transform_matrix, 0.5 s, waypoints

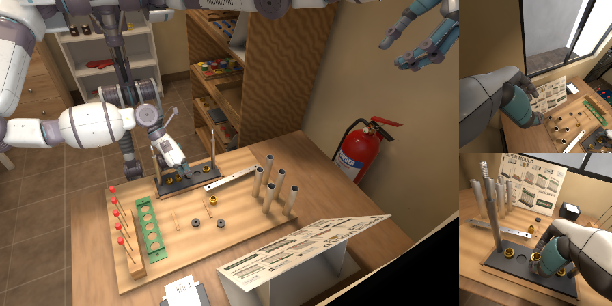R 512 118 73, 3 33 -94, 100 -1 3, 9, tips 21 38 153, 23 79 155, 9 55 79. L 809 542 597, -26 -47 -85, -96 21 18, 42, tips 22 -27 153, 30 -89 155, 6 -89 154. Base. Camera 1145 -17 807, -63 32 -71, 41 91 4
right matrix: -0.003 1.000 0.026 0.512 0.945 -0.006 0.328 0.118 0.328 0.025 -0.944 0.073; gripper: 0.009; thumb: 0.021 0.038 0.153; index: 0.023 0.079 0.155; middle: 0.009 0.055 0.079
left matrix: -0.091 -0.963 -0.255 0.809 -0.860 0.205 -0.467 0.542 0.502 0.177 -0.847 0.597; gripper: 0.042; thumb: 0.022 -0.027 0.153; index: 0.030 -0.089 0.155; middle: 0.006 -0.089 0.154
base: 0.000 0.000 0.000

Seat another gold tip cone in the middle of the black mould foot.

right matrix: -0.004 1.000 0.027 0.512 0.947 -0.005 0.320 0.119 0.320 0.027 -0.947 0.055; gripper: 0.000; thumb: 0.022 0.050 0.150; index: 0.025 0.067 0.151
left matrix: -0.091 -0.963 -0.256 0.809 -0.860 0.205 -0.467 0.541 0.502 0.178 -0.846 0.596; thumb: 0.022 -0.026 0.153; middle: 0.006 -0.090 0.155
